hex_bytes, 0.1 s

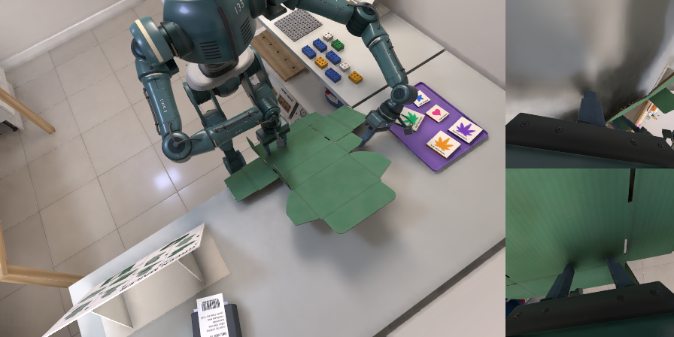R -51 961 553, 5 100 -8, -85 0 -53, 60. L 250 945 534, -54 77 -34, -65 -64 -42, 0. Base. Camera 1765, -13 89 44, 99 14 0

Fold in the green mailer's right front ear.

8098067EF80080080073780984284D7AC7FB7F6FFF800800800
